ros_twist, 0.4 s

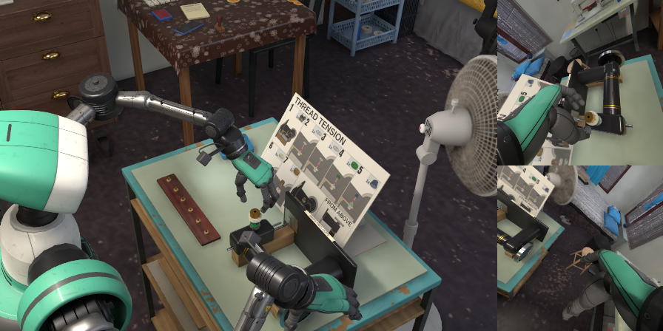R 407 -436 350, 0 0 -100, 100 0 0, 96, tips 15 -12 123, 21 106 124, 4 106 125, -13 107 122, -28 104 102. L 541 -1 205, 0 -1 -100, -53 85 -1, 44, tips 15 -17 124, 24 -76 126, 6 -76 125, -10 -40 66, -21 -39 59. Base. Camera -6 -906 1222, 38 66 -65, 87 -50 0

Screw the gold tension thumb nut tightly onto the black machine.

right_twist: {linear: {x: 0.000, y: 0.000, z: 0.000}, angular: {x: 0.00, y: 0.00, z: 0.00}}
right_gripper: {position: 0.096}
right_thumb: {thumb_x: 0.000, thumb_y: 0.000, thumb_z: 0.000}
right_index: {index_x: 0.000, index_y: 0.000, index_z: 0.000}
right_middle: {middle_x: 0.000, middle_y: 0.000, middle_z: 0.000}
right_ring: {ring_x: 0.000, ring_y: 0.000, ring_z: 0.000}
right_little: {little_x: 0.000, little_y: 0.000, little_z: 0.000}
left_twist: {linear: {x: -0.062, y: 0.086, z: 0.109}, angular: {x: 0.00, y: 0.01, z: 0.59}}
left_gripper: {position: 0.044}
left_thumb: {thumb_x: 0.000, thumb_y: 0.000, thumb_z: 0.000}
left_index: {index_x: 0.000, index_y: 0.000, index_z: 0.000}
left_middle: {middle_x: 0.000, middle_y: 0.000, middle_z: 0.000}
left_ring: {ring_x: 0.000, ring_y: 0.000, ring_z: 0.000}
left_little: {little_x: 0.000, little_y: 0.000, little_z: 0.000}
cmd_vel: {linear: {x: 0.000, y: 0.000}, angular: {z: 0.000}}
